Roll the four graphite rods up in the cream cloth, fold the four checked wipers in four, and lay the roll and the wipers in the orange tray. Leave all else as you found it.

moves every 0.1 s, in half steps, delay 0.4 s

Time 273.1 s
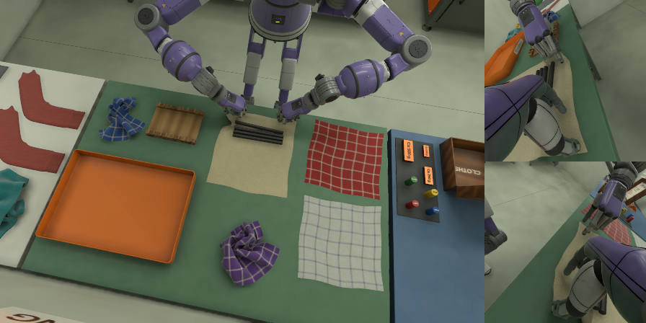C568 R493735397498600501599502489030t515516624i515578626m506543574r490540566e420675449 L546735390503600500600497509031t515485625i515422625m506456574r490460566e637669412

hold
R501502498 L500502500
R500506500 L500506500
R500508500 L500508500
R500508500 L500508500
hold
Ri500501500
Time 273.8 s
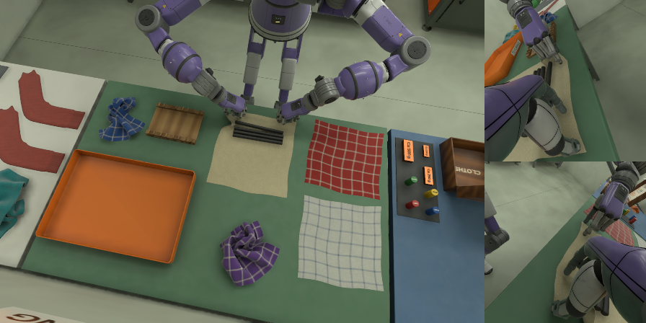C568 R493736397498600501600502491030t515516624i515578626m506543574r490540566e421675449 L546736390503600500600497507031t515485625i515422625m506456574r490460566e637669412

L503506500
hold
Ri499502500
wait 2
L503508500502500501500
R497506500500500497500i500503500 L503508500500500503500
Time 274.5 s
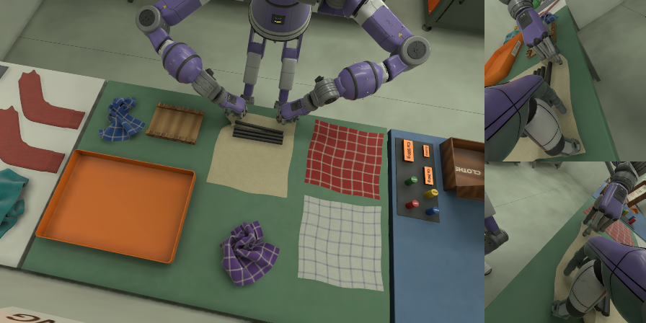C568 R493737397499600500600501491030t515515624i515577625m506543574r490540566e421675449 L546737390502600499600498507031t515485625i515422625m506456574r490460566e637669412

R496508499501500496500 L503506500499500504500i500498501
hold
Ri500499500 L501508498
Rt500499500
hold
Li500500499
Lt499500499
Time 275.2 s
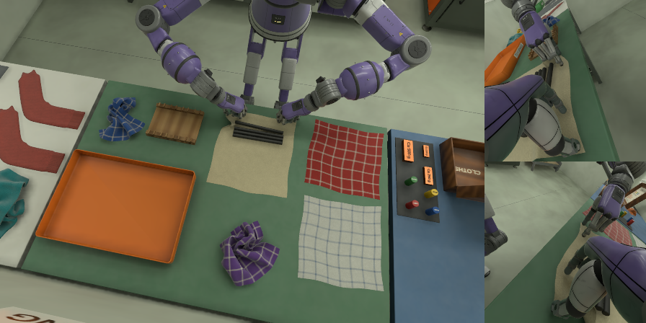C568 R493737397501600500600499491031t515516624i515580625m506543574r490540566e420676450 L546737390499600499600501507031t515485625i515421626m506456574r490460566e638670413

Rt500498501 L503506500
hold
Ri500498501
Ri500499500
R500508500t500504500i500495500 L498506499t500496501i500505501
R502508501499500502500t500505500i500494500 L496506499
R504508501 L496508499i500505500
R504508501502500501500t500505500i500494500 L496508499t500495500i500507500
R504508501t500505500i500494500
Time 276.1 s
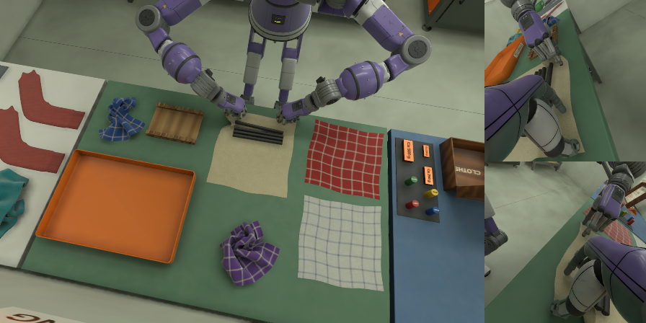C568 R493737397500600500600500491029t515516625i515577625m506543574r490540566e420676450 L546737390499600499600501507031t515484624i515421625m506456574r490460566e638670413

R504508501t500505500i500494500 L496508499i500506500
R504508501t500505500i500494500 L496508499t500495500i500507500
R503508500t500505500i501493500 L496508499i500507500
R503508500t500506500i501493500 L497508498t501495500i501507500
R502508501t500506500i501493500 L497508498t501494500i501508500
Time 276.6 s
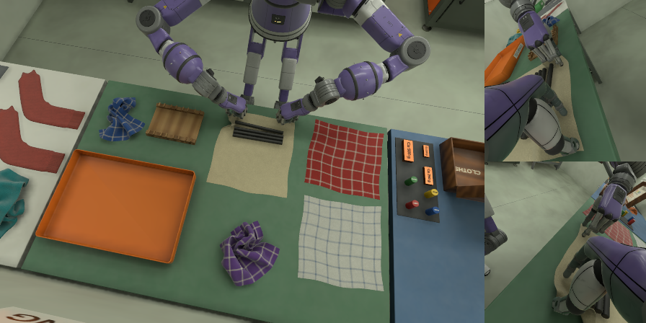C568 R494737397500600500600500491020t515522625i515571626m506543574r490540566e421676449 L544737390499600499600501507024t515481625i515427626m506456574r490460566e637670413

R502510501t500506499i501492499 L496508499i501508500
R502510501t500506499i501492499 L497508500t500494500i501509499
R502508501t500505500i501492499 L497508500t500494500i501509499
R502508501i501493499 L497508500i501508499
R502510501t500503500i501492499 L497508500t500494499i501507499
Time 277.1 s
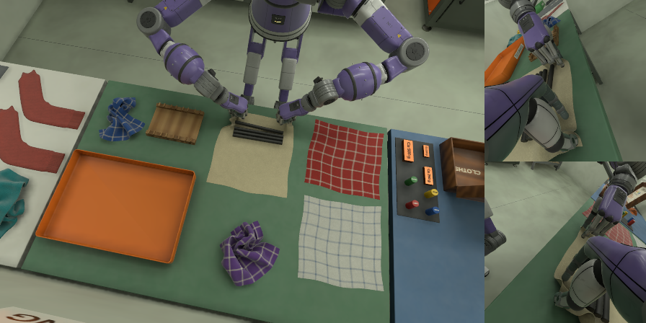C568 R496736396500600500600500491008t515531625i515564626m506543574r490540566e422676448 L543736389498600499600502507013t515474625i515437627m506456574r490460566e636671412

R502508501t500505500 L497508500t500494500i501507499
R502508501t500505500i501493500 L497508500t500494500
R502508501t500504500i501493499 L497508500t500495500i500501500
R500510503t500505500i501492498 Lt500493499
R500508503t499506500i501492498 L498508499t500492499
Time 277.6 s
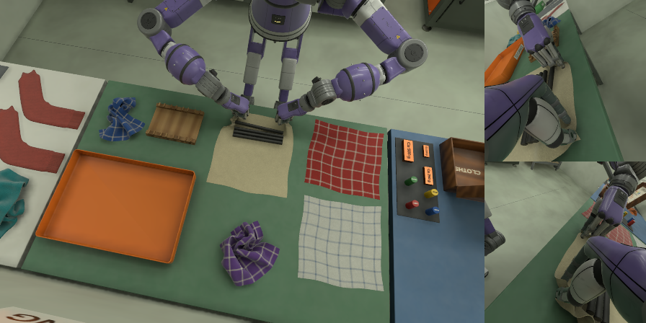C568 R497737396500600500600500491000t515537624i516558626m506543574r490540566e422677447 L541737389498600499600502507002t515467624i516445626m506456574r490460566e635671411

Rt500507497i501492497 Lt500492499
Rt502521491i504478491m500500498r500500497 Lt500492499i500501499
Rt505533483i507466482m500500497 Lt501489497i502510497
Rt505537480i508463478m500500497r500500497 L500506500t502477490i504524490m500500497r500500498
Rm500500497r500500497 Lt505466483i507535482r500500497
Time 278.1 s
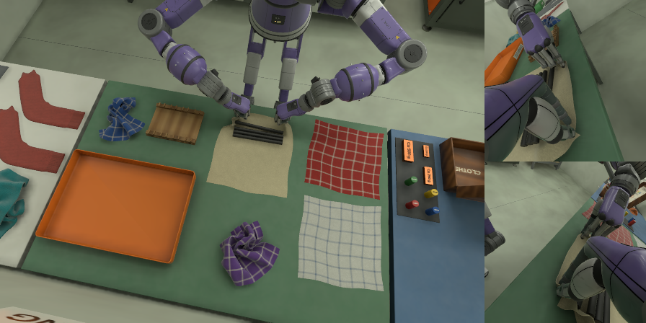C568 R498736396499600500600501491000t514540626i516553626m506543574r490540566e422677447 L541736389499600499600501507000t515464625i516445626m506456574r490460566e634671410

Rm500500497r500500497 L500506500t505465481i507537479m500500497
Rm500500497r500500497 Lm500500497r500500497
Rt509535482m500500497r500500497 Lm500500497r500500497
Rt509535482m500500497 Lm500500497
Rm500500497r500501497 Lm500500497r500499497
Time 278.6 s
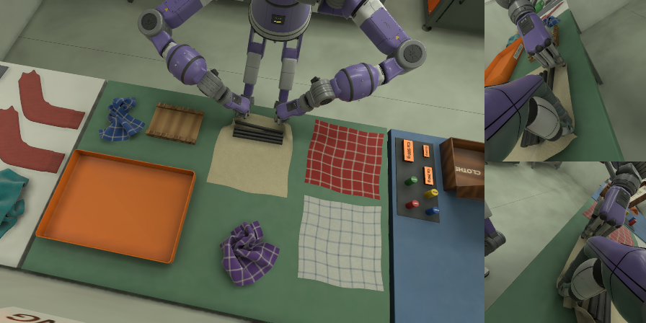C568 R498737396499600500600501491000t511542624i517548624m506544570r490540562e422677447 L541737389499600499600501507000t514459624i517447626m506456572r490460564e634671410

R497502500m500500497 L500502500m500500497
R497496500 L500496500m500500497r500499497
R498488499500502500500m500501498r500501499 L501490498501502498500t507470484i507533480m500500497
R500482497 L501484496t510478488i504520486r500499498
R498482496498504499500r500502499 L499482494501504498500t509481490i503514490m500500498
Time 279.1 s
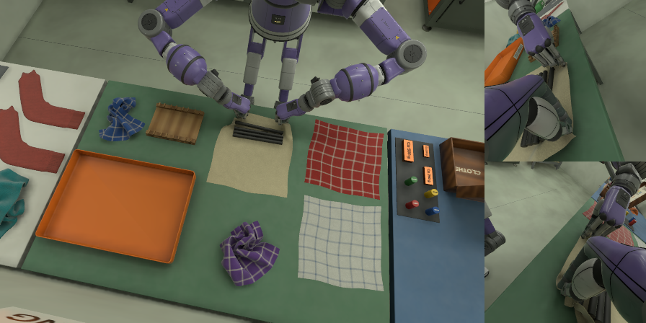C568 R498737396499600500600501491000t509543624i518547624m506544565r490541557e422677447 L541737389499600499600501507000t513458624i517447626m506456567r490459559e634671410

R498484496501504498500t510522488i503485489 L499484494503504500500r500499499
R499484494503504500500t510521489i503486490 L499486492504504501500
R500484490504504501500 L499486487506504499500
R498486486506506499500i504485489 L499486484507504500500
R496488485510506497500i504484488 L499488484510504500500t509483490i503513491
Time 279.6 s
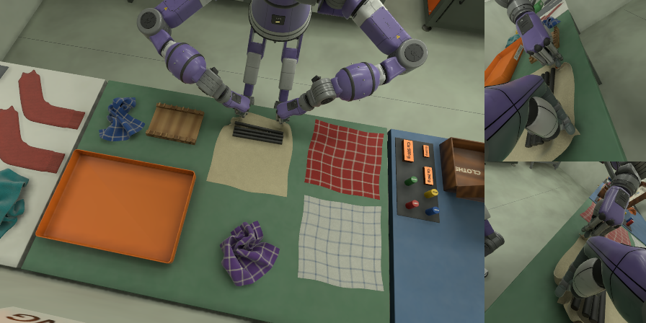C568 R497733396500600500599500488000t508555618i520532617m506546563r490543556e422675447 L541733388500600501600500505000t509445618i520466618m506455564r490458556e634670409

R497488483511504498500t507488506i497518508m500498503r500499503 L498488482512504501500t508490495i502506496m500499497r500499498
R497490481514504498500t507487505m500498506r500498506 L495488479513506499500t507498499i501499501
R498492482513504499500i498516506m500498508r500498507 L497492481512506501500t506506503i500492504r500499498
R498494486508504499500t506492502i499511504m500499507r500498506 L498496486510504500500t505511505i499487505m500500498r500499499
R499496492506502499500m500500505r500499504 L500498493t505509505i500488504m500502501r500501502
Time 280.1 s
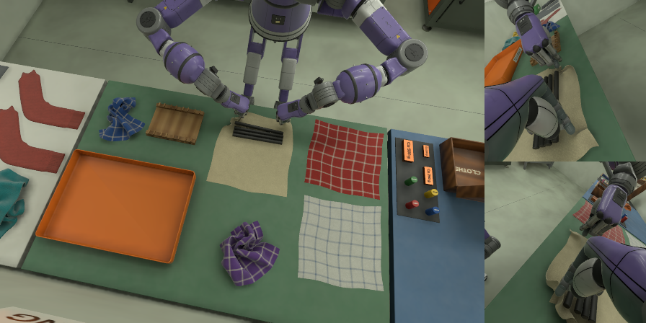C568 R497729393501600507599500484000t508553620i519536620m506546563r490543556e423674444 L541729385500600508600500501000t509445618i520465618m506454564r490457555e632669407

Rt506494502i500509503 Lm500502504r500501504
R500502500500500500500t505496502 L500500500m500502505r500502505
Rt505497501i500507502 Lt504507503i500492504m500501504
Rt505499500i501505502m500500498r500500498 Lt502507503i501493503r500501502
Rm500500497r500500497 Lt501513504i501486505m500500503r500501502
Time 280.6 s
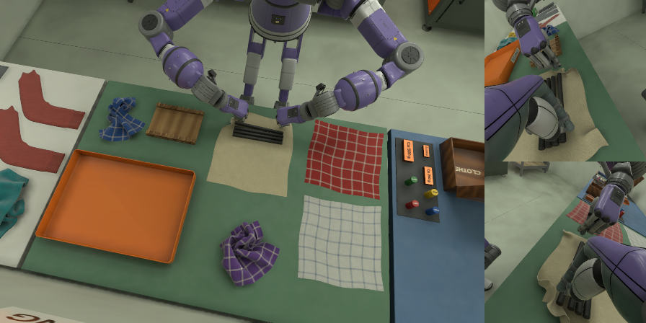C568 R496728390503599514598500482000t508547621i519543623m506544573r490540565e425674441 L540728382500599515600500498000t509450620i519459620m506455563r490457556e629669405

Rt504498501m500500497 Lt499525506i501471507m499499523r500504513
Ri501505502m500500497r500501498 Lt500536505i503456506m498476551r499493543
Lt503542500i503458500m498450553r498457559
Rt503497501r500501499 Lt505536496i502467495m499441532r498438546
Ri501506503 Lt505525495i500481495r499448518
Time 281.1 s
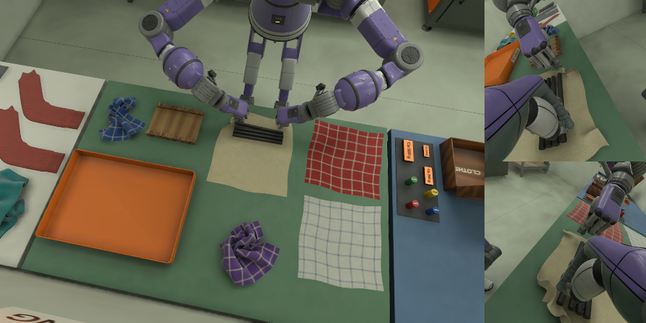C568 R496728390503599514598500482000t509548620i520543623m506544571r490540563e425675442 L540728382501599514600500498000t508458623i520449624m506456568r490459560e629669405

Lm500481500r500475501
Lr500488498
Rt502499500i501503501 Lt501501500r500492499
Rt501495501i501506502m500500501 Li500496499
Rt499482504i501521505m500499515r500497507 Li499496499
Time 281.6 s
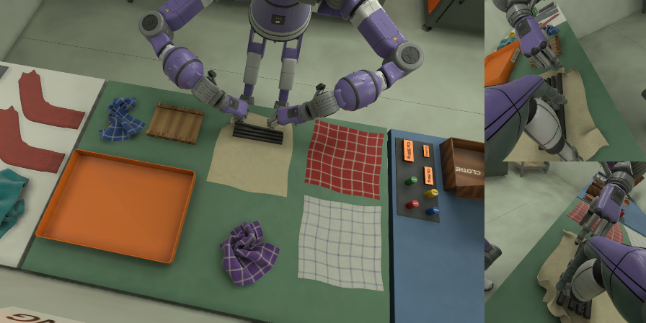C568 R496728390503599514598500482000t509547620i521546624m506544568r490542561e425675442 L540728382501599514600500498096t513510623i522400626m504398625r488403623e629669405

Rt500465506i501543504m499512540r499500532 Lt501499501
Rt502449501i503547499m498543552r498527556
Rt504458499i501538495m499555539r497565550
Rt504475497m499543516r498563526
Rt502489497
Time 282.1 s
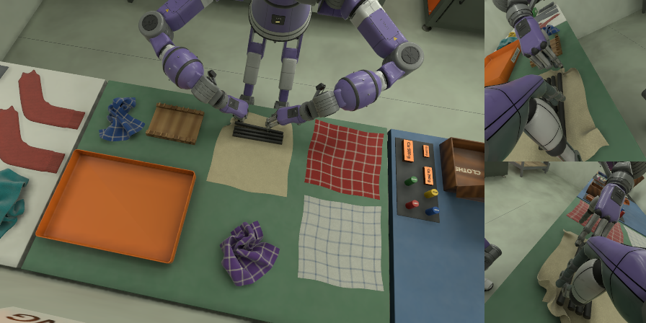C568 R496728390503599514598500482000t509537623i522560628m506542578r490539566e425675442 L540728382501599514600500498096t514513623i522395624m504393625r488393622e629669405

Rt501496499i499502499m500513499r500513498
hold
Rt501504501i499499500m500500499r500500499 Lt500495502i500501501m500501500r500501500
R500500503t501513502i499496501m500490500r500493500 L499500502t500489502i500507501m500507500r500507500
R502500504497498500500t501514501i499491500m500488500r500488500 L499500504497502500500t500489501i500512501m500512500r500512500
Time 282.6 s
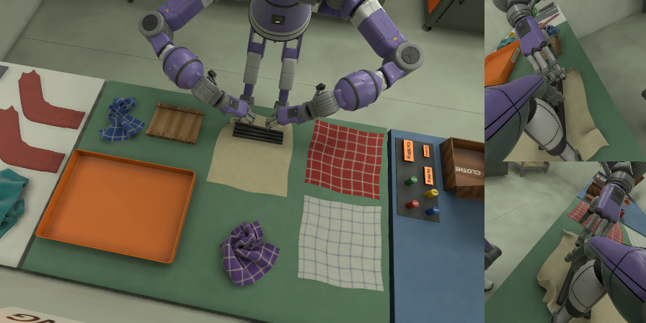C568 R496728390503599514598500482096t513488623i523606624m504599626r487604622e425675442 L540728382501599514600500498096t515512623i521395625m504393625r488393622e629669405

R503500507494494501500t501514500i499492499m500488500r500487500 L500500507494502501500t500489500i500513500m500512500r500511500
R503500510494490501500t501512500i500494498m500488500r500488500 L501500508494502501500i500510500m500512500r500511500
R505500511492488501500t500513500i500493499m500488500r500488500 L500500510492502501500i500510500m500512500r500511500
R504500512492488501500t500513500i500489500m500488500r500488500 L501500513492504501500t500497498i500510500m500512500r500511500
R504500512492486501500t500505500i500487500m500495500r500489500 L500500514490504500500t500492500i500504500m500505500r500505500
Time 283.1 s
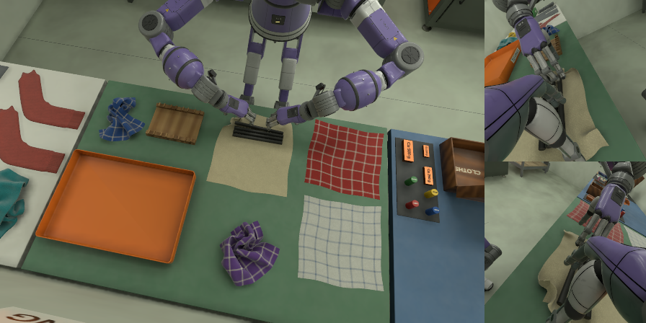C568 R496728390502599513598500483079t514500624i521594627m504594625r487596622e424675442 L540728383500599513600500498083t515502625i521406626m504403625r488403622e629669405

R504500512492486501500t500503500i500489500m500495500r500495500 L501500513492504501500t500490500i500503500m500505500r500505500
R505502511493488500500t500502500i500495500m500497500r500497500 L499500512492502501500t500494500i500504499
R505502511493488500500t500503500i500499500m500498500 L500502510494502501500t500501500i500501500m500501500r500501500
R503502510493488500500t500499500i500499500 L500502510494504501500t500498500i500501500m500501500r500501500
R501500508496488499500t500501500m500499500 L500502507t500489499i500505500m500503499
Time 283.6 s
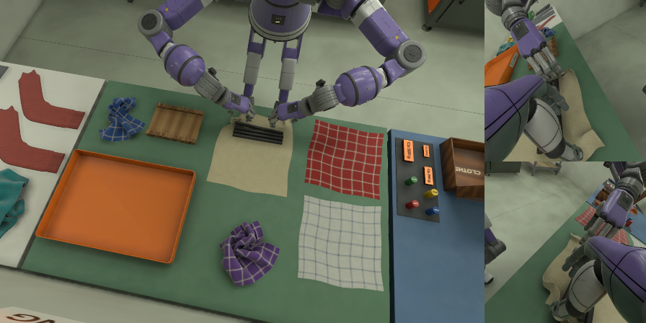C568 R497728393500600506600500494048t515516624i521579625m504579625r487578622e424675443 L540728385500600506600500495058t515491625i521419626m504418626r488417622e631669407

R501502506497490500500t501509499i500494499m500497499 L500502507497502500500t500500499i500500499m500501500e501492498
R501502506498490499500t500501500i500501500m499500500e501494496 L499502504497502500500t500501500i500499500e501494498
R501504506500490500500t500499500i500501500m500501500 L499502504498504499500i500497500
R500504503500490500500m500501501 L499504504m500499500
R502508504500490500500 L500508503500502500500
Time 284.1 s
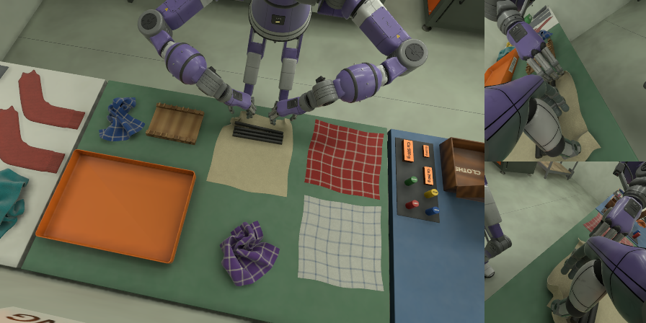C568 R498729396500600500600500505040t515519624i521574625m504575625r487576622e424675444 L540729388499600501600501492044t515482624i521424625m504422625r488419622e633668408

R500510503500492500500 L499510502500502500500
R500512503500494500500 L499512502
R500514500 L499514502
R500516500 L500516500
R500516500 L501516498
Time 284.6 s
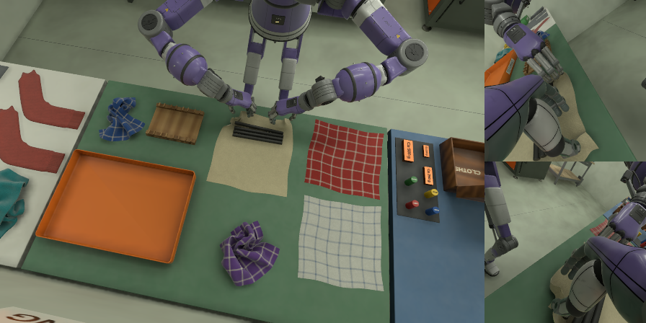C568 R499730396500600499599500513042t515518624i521575625m504576626r487576622e424675442 L540730388499600500600501490050t515486624i521421625m504421625r488420622e632668408

R502516501 L500516500
R500516500 L500516500
R500514500 L500514500
R500510500 L500510500
R500506500 L500506500
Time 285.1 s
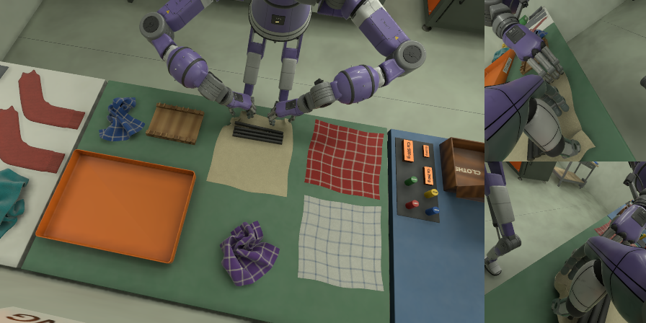C568 R498734397500600499599500515042t515518624i521575625m504575626r487576622e425677442 L540733389499600500599501490050t515486624i521421625m504421625r488420622e632670408

hold
hold
hold
R500502500 L500502500
R500504500 L500504500
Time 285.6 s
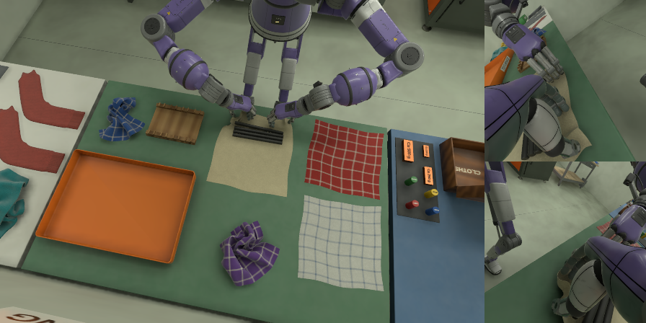C568 R499736397500600499599500515042t515518624i521575625m504575626r487576622e425678443 L540736389499600500599501490050t515486624i521421625m504421625r488420622e631671408

R500508500 L500508500
R500508500 L500508500
L500510500
R498508499m500501500
Lt500499500
Ri500501501 L503508500
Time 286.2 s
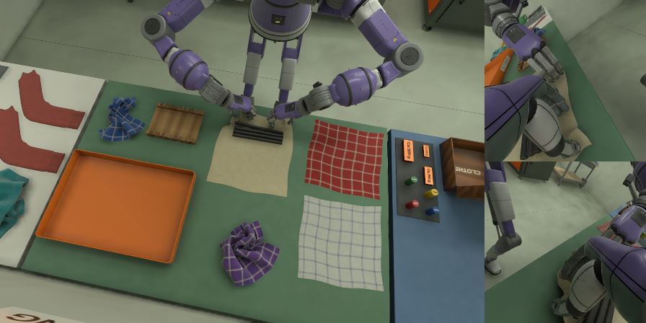C568 R499737397501600499599500515041t515518624i521575625m504575625r487576622e425678443 L540737389499600500599501490051t515487624i521421625m504421625r488420622e631672408

Rt500500501 Li500499500
Li500499500
L500506500i500499501
Ri500502500 Lt500499500
Rt500502500i500499500m500499500r500499500 Lt500498500i500500501r500501500
Rt500507500i500493500m500494500r500493500 L500508500t500493500i500506500m500506500r500507500
R502508501t500512500i500488500m500488500r500488500 L498508499t500488500i500511500m500512500r500512500
R502506501m500489500r500489500 L497506500t500488500i500513500m500512500r500512500
Rt500507498i500497499m500499499r500494500 L497506500t500489500i500512500m500511500r500511500
R502508501t500511497i500494498m500499499r500495500 L497508500t500497500i500502499m500505500r500506500
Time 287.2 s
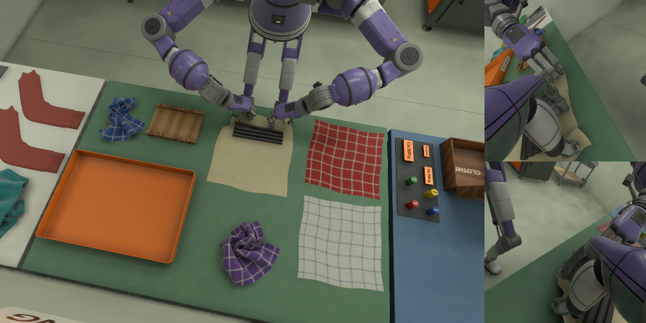C568 R499737397500600499599500515041t515519625i521575625m504575625r487576622e425678442 L539737389499600500599501490049t515485624i521422626m504421625r488420622e631672408

R502506501t500509497i500493498m500498499r500496500 Lt500497500m500504500r500504500
R502506501t500507499m500497500 L497506500t500500499i500506499m500501500r500504500
Rr500498500 Lt501496499i500509499m500501499r500505500
R502506501 L494506501t501493498i500510499m500501499
Rm500499500 L497506500
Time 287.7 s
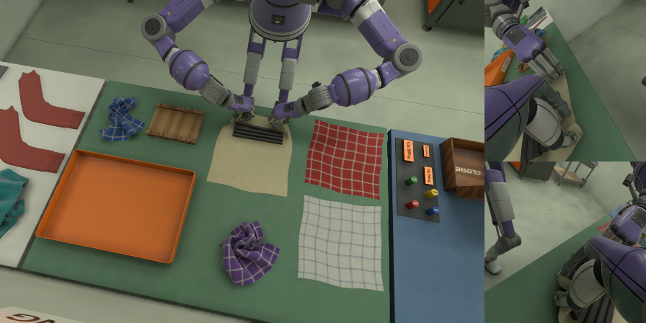C568 R500737397500600499599500515014t515535623i521564625m504565624r487561622e426678442 L538737389499600500599501490024t515472624i521431625m504436625r488437622e631672407

R502506501t500501500r500499500 L497508500m500501500
Ri500498500 Lt500498500i500505499r500501500
R502506501i500498500r500499500 L500506500t500498500m500501500
R502508501r500499500 L499506502i499505499m500502500r500502500
Lt500498500
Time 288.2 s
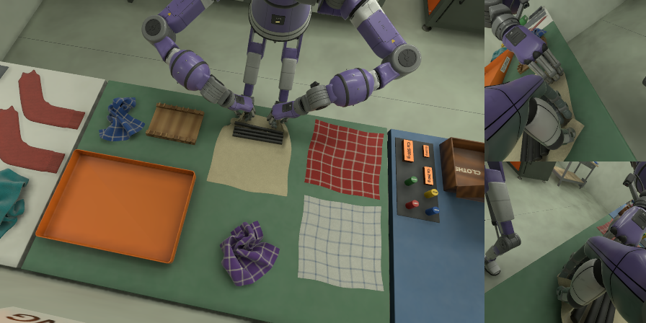C568 R500737397501600499599500515008t515538623i521561624m504562624r487559622e426679442 L537737389499600500599501490013t516465622i521437625m504438624r488441622e629673406

Rt500499501i500500501r500499500 L500506500t500499500
Rt500498501m500500501 Lt500501500r500501500
Ri500501501 Lt499502501i500502500r500502500
Rt500497501r500499500 Lt499503501
Lt499503501i500501500
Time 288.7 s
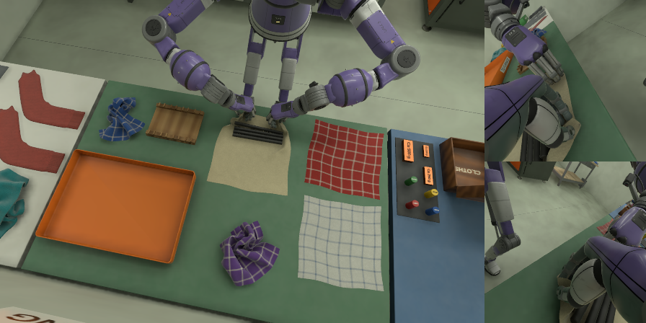C568 R501737397500600499599500515007t515538623i521559624m504562624r487558622e426679442 L536737389499600500599501490008t516463623i520440625m504440625r488443622e629673406

Rr500499500
Rt500498500i500501500r500499500 Lt500500501i500502500
R499506502t500503499i500498500m500498500 Lt500495499i500504499m500502500
Rt500504499 Lt501494499i500505499
L503504500t501494498i500506499m500503500r500501500
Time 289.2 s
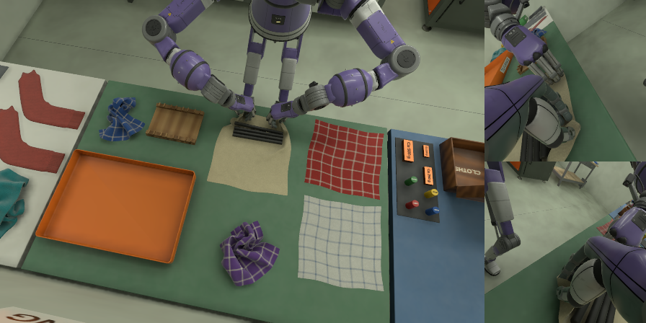C568 R501737397501600499599500515007t515538623i521559624m504561625r487557622e426679442 L536737389499600500599501490011t515466624i521441625m504440624r488445622e629673406

R498504499t500503499i500497499 Lr500502500
Rt500503499m500498499r500499500 Lt500497499
Li500505499m500502500
Rm500499500 Lr500501500
Li500505498
Lt500498500i500505498r500502500
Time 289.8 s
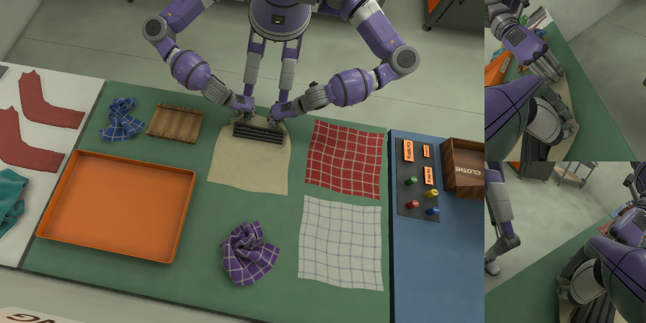C568 R501737397501600499599500515003t516540622i521558624m504560625r487556622e426679442 L536737389499600500599501490002t516460622i521443625m504444625r488447622e629673406

Lm500501500
hold
Li499505499
Lt500497499m500502499
hold
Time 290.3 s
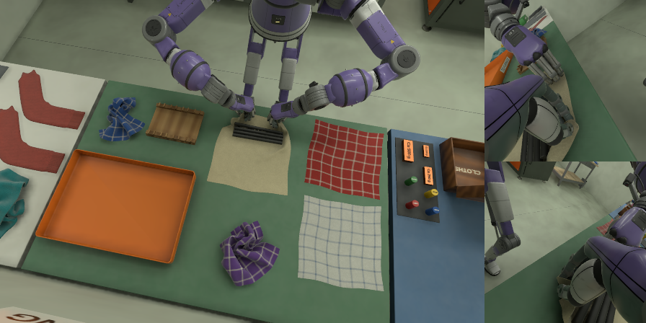C568 R501737397500600499599500515002t516541622i521558624m504559624r487555622e426679442 L536737389499600500599501490000t516459622i521445625m504445625r488449622e629673406

Lr500501500
hold
hold
R497502500 L501502498
R497500500 L502498497
R497494498 L502494497
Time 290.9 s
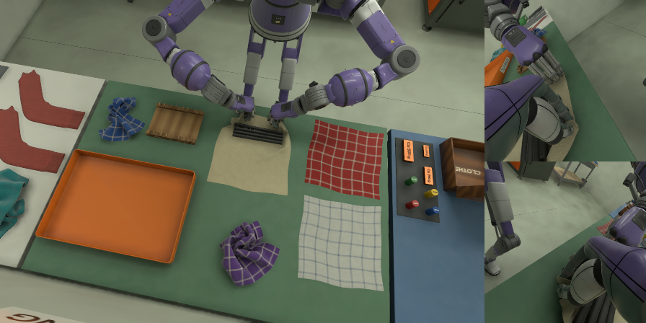C568 R501737397500600499599500515002t516541622i521558624m504559624r487555622e426679442 L536737389499600500599501490000t516459623i521445625m504446624r488450622e629673406

R498488496 L501488496
R498486496 L500486497
R500486497 L501484496
R500484497 L501486496
R498484496 L501486496
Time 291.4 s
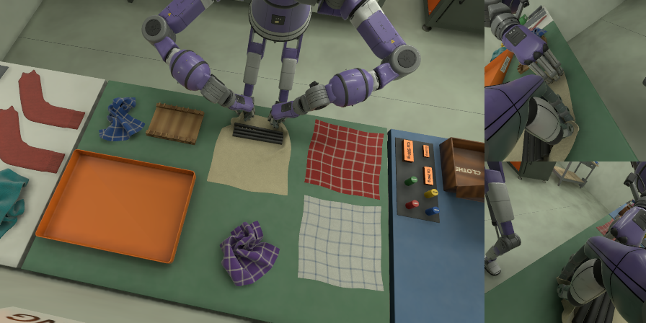C568 R500735396500600499599500515001t516541622i521557624m504559625r487555622e426678442 L536735388499600500599501490000t515460623i521445625m504446624r488450622e629672406

R498488496 L501488498
R498492499 L501492498
L501496498i500505498
hold
hold
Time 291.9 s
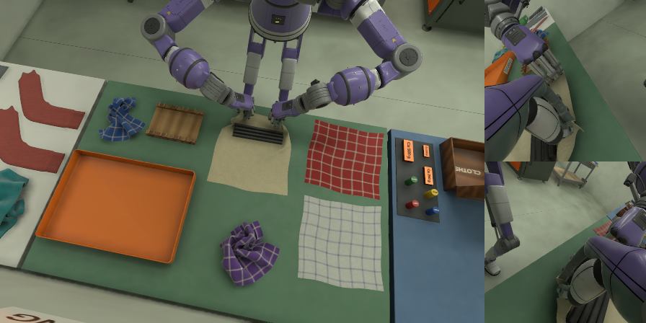C568 R500732396500600499599500515001t516541622i521557624m504559625r487555622e426677441 L536732388499600500599501490000t515460623i521445625m504446624r488450622e629671406

L500500500
R500500500
hold
hold
hold
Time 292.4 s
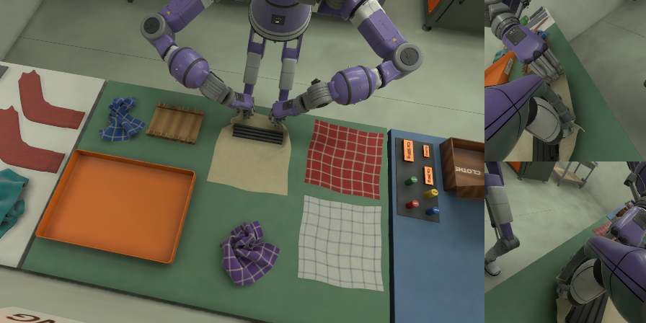C568 R500732396500600499599500515001t516541622i521557624m504559625r487555622e426677441 L536731387499600500599501490000t515460623i521446625m504447624r488450622e629670406

R501496496502502501500 L500496497502502501500
R500490490506504502500 L499490492504502501500
R497484483509508501500 L499486484507502497500
R497482481510510500500 L497484481510504497500
R496484478512510501500 L496484478511504498500
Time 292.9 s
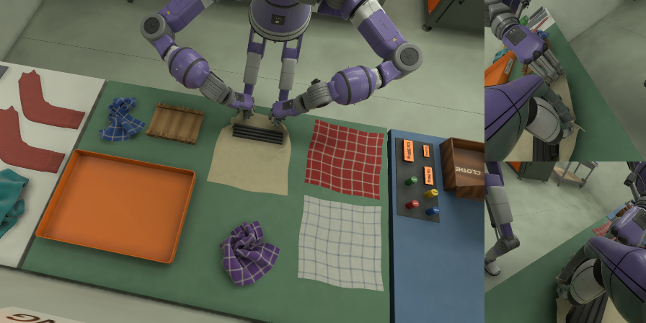C568 R500731395500600500599500515001t516541622i521557624m504559625r487555622e426676441 L536731387499600500599501489000t515460623i521446625m504447624r488450622e629670406

R496486475513510502500 L496486478511504498500
R497490473513510502500m500499500 L497490476512504496500
R497492473513510502500 L497494476514504498500
R495494472514510500500 L497496473514504498500
R493496471514510500500i500498500r500499500 L495496472516504499500
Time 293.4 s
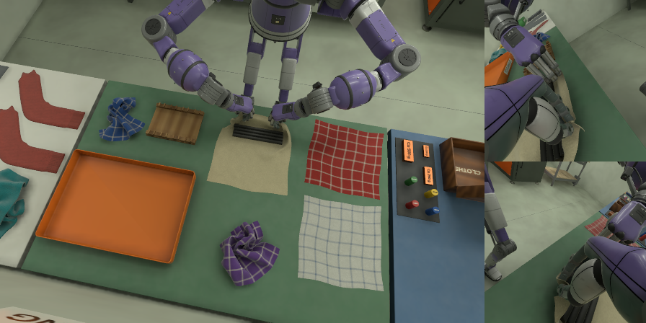C568 R499727391499600509600500507001t516541622i521557624m504559625r487555622e428675437 L536727383501600509599500486000t515460623i521446625m504447624r488450622e626670402

R495496469516510499500 L493494471517504497500e463498479
R495498469517508500500t500502500 L493496471515504496500e462496478
R495498469514508500500 L495498469515504496500e462498481
R496502471514508500500 L495502472515502496500
R495502472514508500500t500503499i500497499m500499499r500499500 L495502472514500498500
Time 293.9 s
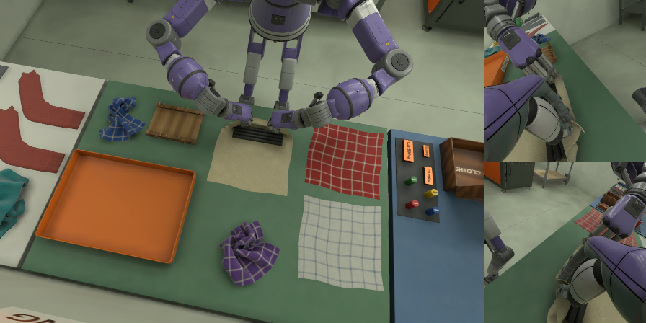C568 R498726384501597523600500498001t516541622i521556624m504558625r487554622e433675431 L535726377504597522598500483000t515460623i521446625m504447624r488450622e618670398

R495504472514508500500 L495504472512500496500
R495506472513508499500m500499500 L495506472512500496500
R495508472511506498500 L495508472511500498500
R495512472511506498500 L495510472511500498500
R496512475513506499500 L494512474511500498500
